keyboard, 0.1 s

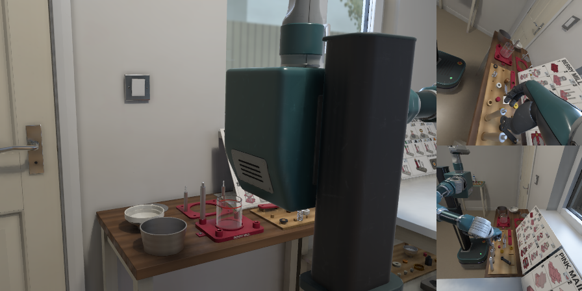R 430 295 1208, 0 100 0, -99 0 -12, 27, tips 15 26 125, 24 68 126, 6 68 125, -10 40 66, -21 39 60. Base. Camera 445, 0 18 98, 100 -2 0

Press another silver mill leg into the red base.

> f6 w1
